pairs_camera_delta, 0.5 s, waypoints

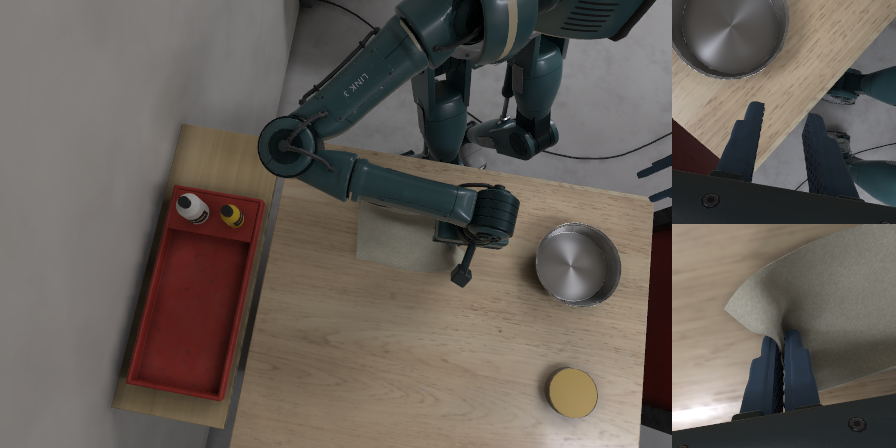R 215 28 899, -2 19 98, -99 -12 0, 4. L 496 -62 779, -38 32 87, -35 -92 19, 30. Base. Camera 922, -1 -19 -98

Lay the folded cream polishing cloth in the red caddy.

R: position x=-129 y=+13 z=-149 rotation rx=+0.2 ry=+6.9 rz=+32.8 grip=+2 | L: position x=+0 y=+0 z=+0 | base forward=+0 left=+0 turn_left=+0.0
